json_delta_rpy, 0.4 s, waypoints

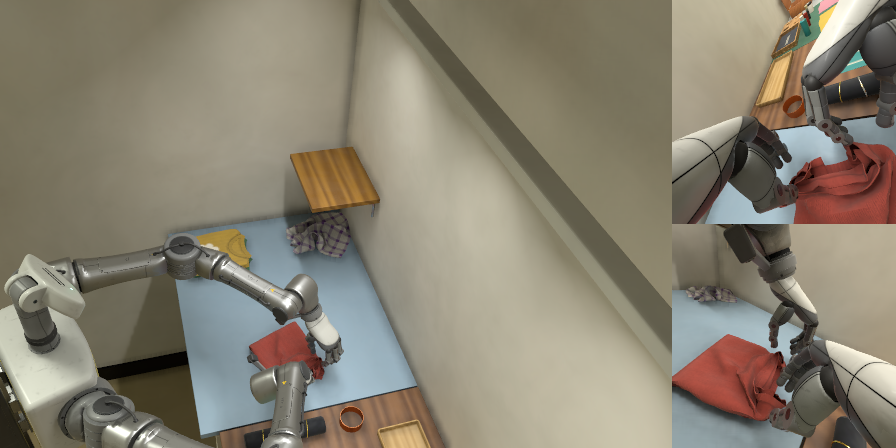R 574 -243 878, 5 35 -94, 100 -9 2, 32, tips 15 27 134, 25 75 135, 7 75 135, -12 76 131. L 696 -222 877, 2 12 -99, -25 96 11, 32, tips 15 -27 134, 25 -75 135, 6 -75 136, -11 -75 131. Base. Camera -38 -1057 2435, 49 55 -68, 79 -61 7

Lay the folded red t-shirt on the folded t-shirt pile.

{"right": {"position": {"x": -0.7, "y": -3.8, "z": 31.5}, "rotation": {"roll": -2.5, "pitch": 0.6, "yaw": 0.4}, "grip": 0.34, "thumb": {"thumb_x": 0.1, "thumb_y": -1.6, "thumb_z": 0.0}, "index": {"index_x": 0.0, "index_y": 0.8, "index_z": 0.0}, "middle": {"middle_x": 0.0, "middle_y": 0.5, "middle_z": 0.0}, "ring": {"ring_x": 0.0, "ring_y": 1.5, "ring_z": 0.0}}, "left": {"position": {"x": 0.7, "y": 8.9, "z": 31.9}, "rotation": {"roll": -6.3, "pitch": 1.4, "yaw": 0.0}, "grip": 0.34, "thumb": {"thumb_x": 0.1, "thumb_y": 1.4, "thumb_z": 0.0}, "index": {"index_x": 0.0, "index_y": -2.2, "index_z": 0.0}, "middle": {"middle_x": 0.0, "middle_y": -1.6, "middle_z": 0.0}, "ring": {"ring_x": 0.0, "ring_y": -2.1, "ring_z": 0.1}}}
